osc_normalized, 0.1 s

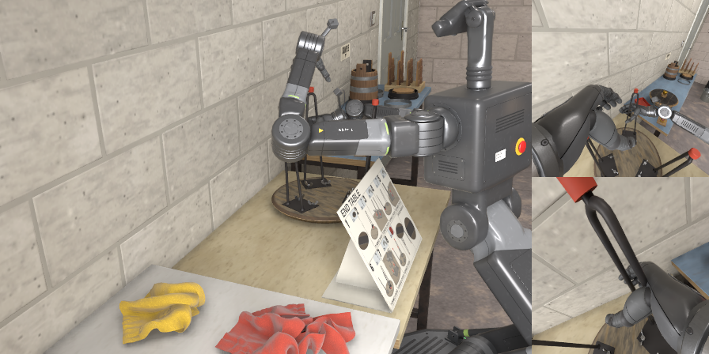R 690 29 217, -3 91 -42, 100 0 -8, 74, tips 15 2 124, 21 91 126, 4 91 125, -12 92 121, -28 94 108. L 489 138 488, 11 -67 -73, -98 5 -19, 74, tips 15 -2 124, 21 -91 125, 4 -92 125, -12 -91 121, -27 -92 108. Base. Camera -727 1327 818, 73 -58 -37, -63 -77 -4

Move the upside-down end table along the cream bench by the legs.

[0.001, 0.006, 0.002, 0.000, 0.000, 0.000, -0.53, 0.000, 0.000, 0.000, 0.000, 0.000, 0.000, 0.000, 0.000, 0.000, 0.000, 0.000, 0.000, 0.000, 0.000, 0.000, 0.000, 0.000, 0.000, 0.000, 0.000, 0.000, -0.54, 0.000, 0.000, 0.000, 0.000, 0.000, 0.000, 0.000, 0.000, 0.000, 0.000, 0.000, 0.000, 0.000, 0.000, 0.000, 0.000, 0.000, 0.000]
